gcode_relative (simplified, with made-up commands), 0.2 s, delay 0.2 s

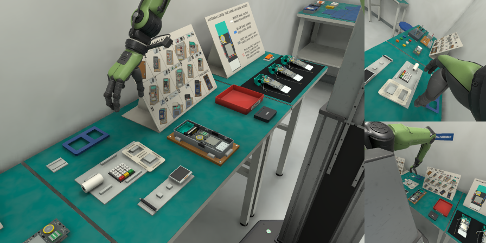R 386 -521 1021, 1 0 -100, 100 8 0, 84, tips 15 -3 125, 24 96 126, 6 96 125, -10 40 66. Base. Camera 791 93 1443, -59 -57 -57, -70 71 0

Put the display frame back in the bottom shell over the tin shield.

G91 G1 X-0.3 Y-0.7 Z-20.0
